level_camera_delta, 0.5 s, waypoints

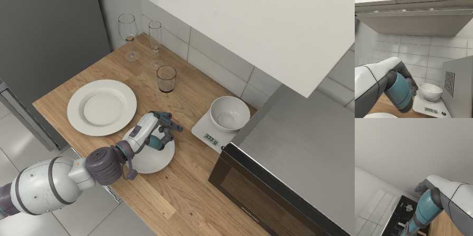R 290 595 -176, 35 -3 94, 94 6 -35, 119, tips 21 -14 152, 30 130 154, 6 130 155. L 30 697 385, 83 50 25, -9 57 -82, 0, tips 29 -54 100, 26 -59 154, 9 -54 93. Camera 835, 4 85 52, 100 -4 0

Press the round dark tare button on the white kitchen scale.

R500500500500500500500 L616530511515508532500t501499500i499499500m500500500
